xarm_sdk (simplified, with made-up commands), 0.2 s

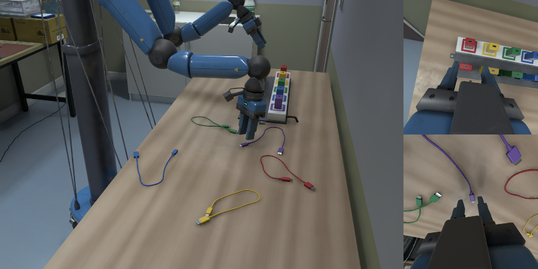R 611 -280 894, -9 -9 -99, 69 -73 0, 33. L 590 339 1035, 57 0 -82, 0 -100 0, 55. Base. Camera 725 -1372 1478, -21 85 -48, 97 24 0
right.set_servo_cartesian([610.9, -280.5, 894.3, 179.8, 7.6, 43.4])
right.set_gripper_position(296)
left.set_servo_cartesian([590.1, 339.2, 1034.6, 179.9, -35.1, 0.1])
left.set_gripper_position(496)
base.move(0.0, 0.0, 0.0)

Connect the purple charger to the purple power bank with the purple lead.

right.set_servo_cartesian([611.2, -284.5, 888.9, 180.0, 8.0, 44.1])
left.set_servo_cartesian([589.9, 339.7, 1034.6, 179.9, -35.1, 0.1])
base.move(0.0, -0.1, 0.0)
